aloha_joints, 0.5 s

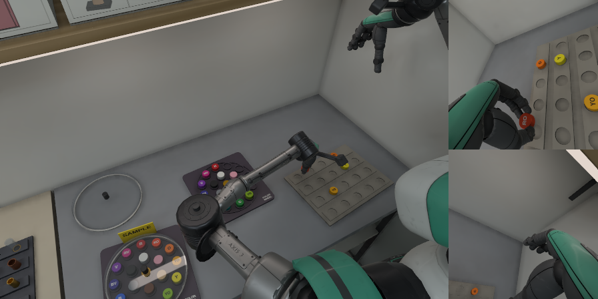R joints 104 22 -42 80 51 -114 36, 570 -133 423, 0 0 -100, 100 0 0, 96, tips 15 -12 123, 21 106 124, 4 106 125, -13 107 122, -28 104 102. L joints 83 35 -82 106 58 -61 34, 514 -9 74, 1 1 -100, -77 64 0, 18, tips 15 -30 124, 24 -63 125, 6 -63 125, -10 -40 60, -21 -40 54. Torso joints 224. Base. Camera -14 377 821, 66 -14 -73, -24 -97 -3
[1.457, 0.615, -1.426, 1.849, 1.010, -1.068, 0.594, 0.19, 0.015, -0.030, 0.124, 0.024, -0.063, 0.125, 0.006, -0.063, 0.125, -0.010, -0.040, 0.060, -0.021, -0.040, 0.054, 1.809, 0.380, -0.728, 1.391, 0.895, -1.992, 0.636, 1.00, 0.015, -0.012, 0.123, 0.021, 0.106, 0.124, 0.004, 0.106, 0.125, -0.013, 0.107, 0.122, -0.028, 0.104, 0.102, 0.224, 0.000, 0.000, 0.000]

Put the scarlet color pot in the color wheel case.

[1.439, 0.816, -1.344, 1.702, 1.271, -0.986, 0.181, 0.04, 0.016, -0.041, 0.121, 0.023, -0.058, 0.123, 0.006, -0.056, 0.122, -0.010, -0.041, 0.057, -0.021, -0.041, 0.051, 1.808, 0.381, -0.728, 1.392, 0.894, -1.992, 0.636, 1.00, 0.015, -0.012, 0.123, 0.021, 0.106, 0.124, 0.004, 0.106, 0.125, -0.013, 0.107, 0.122, -0.028, 0.104, 0.102, 0.225, 0.000, 0.000, 0.000]
